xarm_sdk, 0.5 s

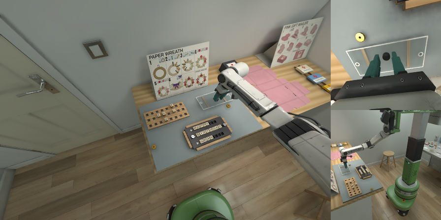R 785 -307 64, 0 0 -100, 0 100 0, 34. Base. Head -20 61. Camera 504 172 671, 46 -17 -87, -34 -94 0
arm.set_servo_cartesian([784.8, -306.6, 64.3, -179.9, -0.2, 179.8])
arm.set_gripper_position(308)
base.move(0.0, 0.0, 0.0)
head.move(-20.1, 60.9)

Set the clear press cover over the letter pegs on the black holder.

arm.set_servo_cartesian([784.6, -306.5, 52.2, -179.9, -0.1, 179.8])
head.move(-19.9, 60.9)
